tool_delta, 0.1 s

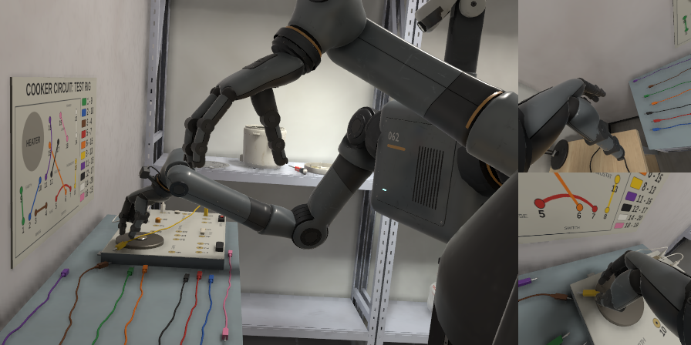R -296 395 1273, -23 95 -22, -66 2 76, 6, tips 17 30 124, 25 63 125, 6 44 75, -13 41 67. L -20 95 665, 0 100 0, 93 0 36, 96, tips 17 13 122, 29 -106 123, 6 -107 125, -18 -107 121. Base. Camera 468, 1 17 99, 100 -8 0

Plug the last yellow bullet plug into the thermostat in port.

R502498510500500500499t499500500i500499500m500500500r500500500 L500500500 B500500500
